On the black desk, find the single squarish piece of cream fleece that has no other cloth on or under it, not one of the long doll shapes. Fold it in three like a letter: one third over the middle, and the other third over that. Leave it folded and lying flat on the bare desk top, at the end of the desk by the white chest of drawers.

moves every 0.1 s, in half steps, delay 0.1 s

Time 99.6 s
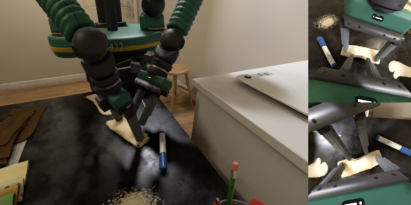C531 R480587358520597516561500421110e419476390 L483581361453576454430500572042e547472434

R500498500 L475508483484502515500
L487520493490502510500
L496526499494500506500
L499528501
L497522503
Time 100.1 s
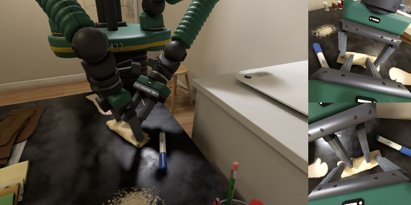C531 R480588358520597516561500421110e419476390 L480584358445566448431500572042e552481432

R497496500 L499512501
R497486500499498501500
R494474497496494504500
R485474490491488511500
R476480481486484517500
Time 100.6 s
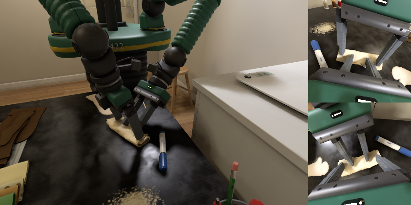C531 R479585357518597515563500422110e419474391 L480588358445565447431500572042e552484431

R476490478484486518500
R481498483487490515500
R487500490491494508500
hold
hold
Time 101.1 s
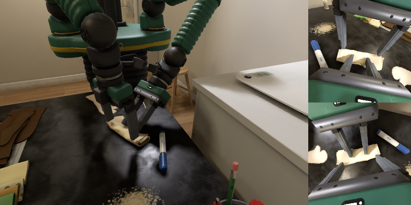C531 R475583353505600506571500429110e424471394 L480588358445565447431500572042e552484431

R497498500
hold
R497500500500500500460
R497500500500498500460
R499500501499498501460
R499500501497498503460
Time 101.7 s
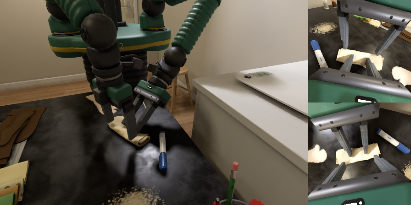C531 R474584353505600505571500430091e424471394 L480588358445565447431500572042e552484431

R500504503497500503460
R501512504499500501460
R501520504500500500464
R499526501
R499524501
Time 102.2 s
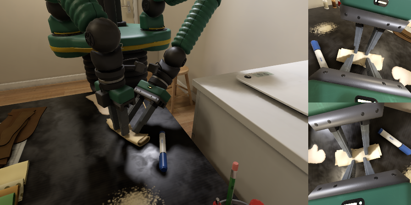C531 R475587353503600504572500430013e426473393 L480588358445565447431500572042e552484431

R499518501
R499508499
hold
hold
hold
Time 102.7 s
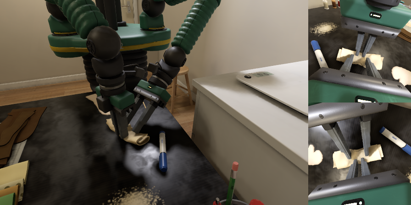C531 R475590353503600504572500430012e426475393 L480588358445565447431500572042e552484431

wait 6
R500498500
hold
hold
hold
hold
R499498501
hold
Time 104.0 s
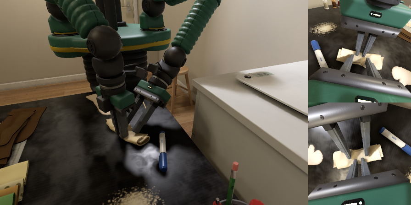C531 R475590353503600504572501430012e426474393 L480588358445565447431500572042e552484431

hold
hold
R499498501
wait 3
R499504501500500500532
R499508499499500499500
R499508499
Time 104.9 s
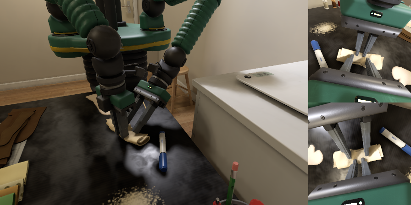C531 R475590353503600504572500430028e426474393 L480588358445565447431500572042e552484431

hold
hold
hold
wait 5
R496506504501500501534
R494506506
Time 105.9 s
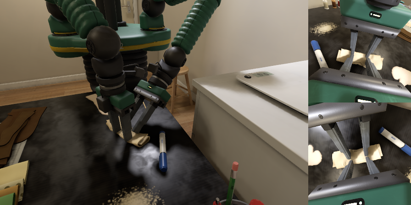C531 R475590353504600503572499430052e426474393 L480588358445565447431500572042e552484431

hold
R496506504501500501500
hold
hold
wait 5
R499498501500500500500
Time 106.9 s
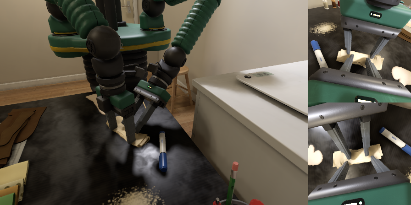C531 R475590353503600504572500430077e426474393 L480588358445565447431500572042e552484431

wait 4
R499498501
hold
hold
hold
R499498501
hold
hold
hold
R497504500500500500533
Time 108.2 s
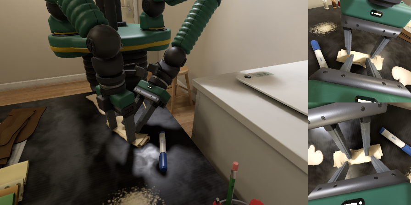C531 R475589353503600504572500430077e426474393 L480588358445565447431500572042e552484431

R496510501500498500500
R496510501
hold
hold
hold
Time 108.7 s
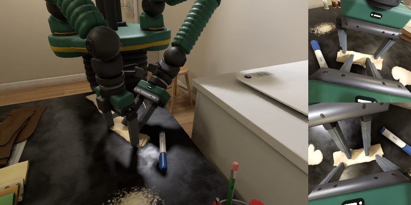C531 R475590353504600504572500431109e426474393 L480588358445565447431500572042e552484431

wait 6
R499506504
hold
hold
hold
R499496501
R501486501
R506482497
R509484492
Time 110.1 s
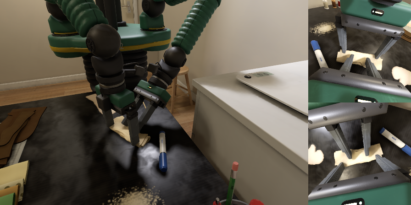C531 R475588353503600504572500431110e426474393 L480588358445565447431500572042e552484431

R507502493
R503520497
R500520500
R499510501
hold
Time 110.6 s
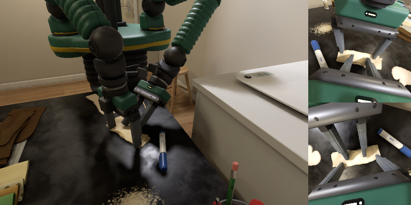C531 R476590352503600504572500431110e427476393 L480587358445565447431500572042e552484431

R497508500
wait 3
R499506501
R496496501
R491486503
R483482514
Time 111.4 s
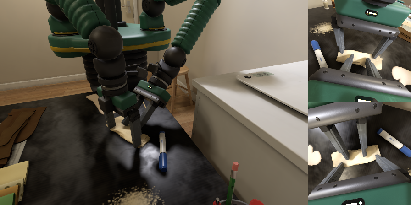C531 R476589352503600504572501431110e427475393 L480588358445565447431500572042e552484431

R477484522
R480500519
R490518510
R496520504
R499512501
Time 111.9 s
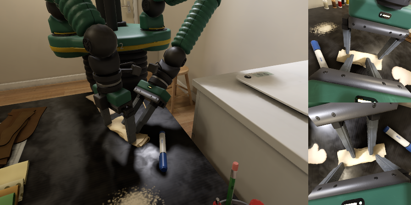C531 R473590355504600504572500431110e425472394 L480588358445565447431500572042e552484431

hold
hold
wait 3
R499504501 L499500501
R500494503504504499500 L500494503501500499500
R506482503507508496500 L503486506503500497500
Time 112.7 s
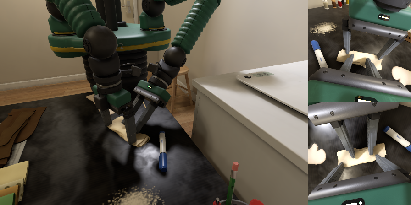C531 R473590355504600504572500431110e425472394 L480588358445565447431500572042e552484431

R514474506509506492500 L508476511506500494500
R521472507510502487500 L515468519507500493500
R521474510512500486500 L519468523509500492500
R520476509512500489500 L522474523509500492500
R514478506 L517482520509500492500
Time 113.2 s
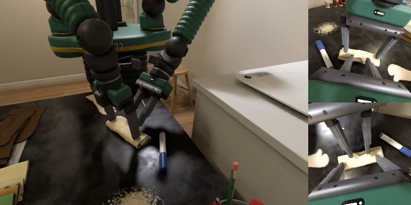C531 R476585357512599512570500428110e421472392 L483582361449570450431500572042e551475435

R506482503503500497500 L511490514507500493500
R503486503 L505494509
hold
L499498501
hold
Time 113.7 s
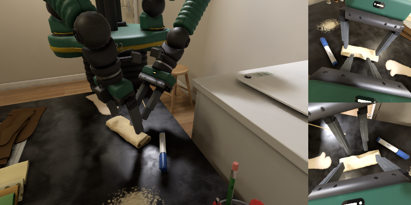C531 R479581357515598515570500428110e420472392 L486580364452575454430500572042e551471437

hold
hold
R492474497 L496488510506500492528
R482448493499500501500 L494476520512500486500
R458432485 L492464527519500479500
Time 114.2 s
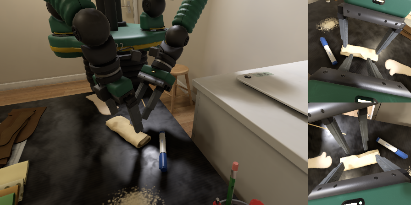C531 R478578357514598515570501428110e419471393 L486579365454577456431500572055e549469437

R435430476497500503500 L491456534523500475500
R424434467 L489454535525500474500
R422444464499500501500 L489454535525500474500
R428458469499500501500 L491460531522500479500
R441470476 L494468525517500483500
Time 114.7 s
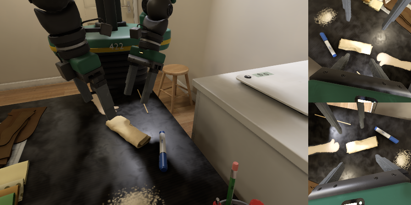C531 R459562348513598512570500428110e408461397 L484567374474593474430500572070e532450441

R468482487499500501500 L497480514510500490500
hold
hold
hold
R500498503
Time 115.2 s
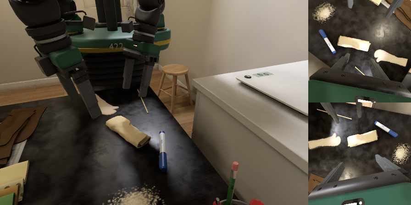C531 R455560346513598512570500428110e406460398 L483565375478595479430500572070e529449441

hold
hold
hold
hold
hold
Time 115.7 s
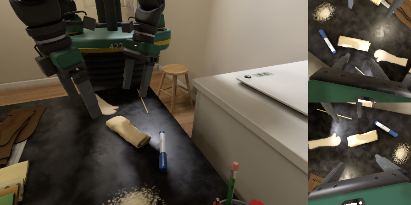C531 R455560347512599512570500428110e406460398 L483565375478595479430500572070e529449441

hold
hold
hold
hold
hold
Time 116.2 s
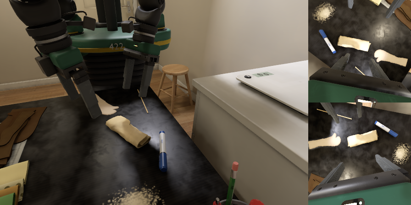C531 R455560347512599512570500428110e406460398 L483565375478595479430500572070e529449441

done
